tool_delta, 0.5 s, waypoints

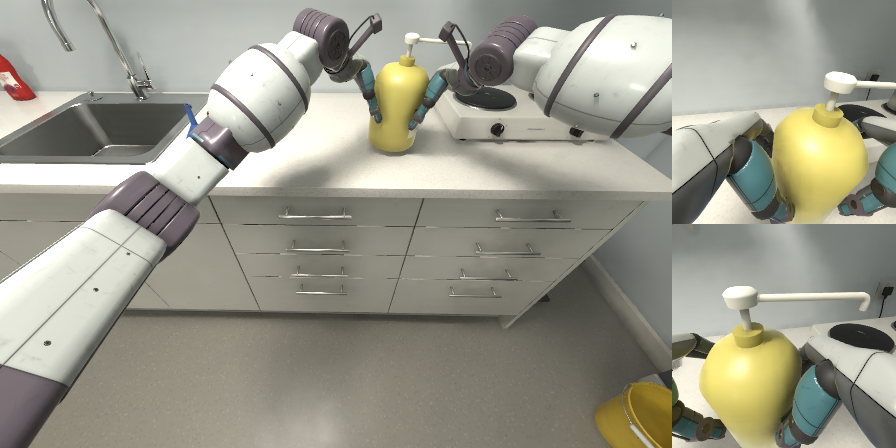R 207 299 701, -52 83 20, 38 1 92, 84, tips 7 9 152, 21 119 153, 4 108 154. L 113 289 716, 56 83 0, 0 0 -100, 83, tips 11 -11 153, 22 -119 153, 3 -109 154. Base. Head 0 46. Camera 1317, 0 72 69, 100 0 0

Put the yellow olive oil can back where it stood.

R494490513502502494502t500499500i500500500m500500500 L494510519496502505502t500501500i500500500m500499500 B500500500 E501500
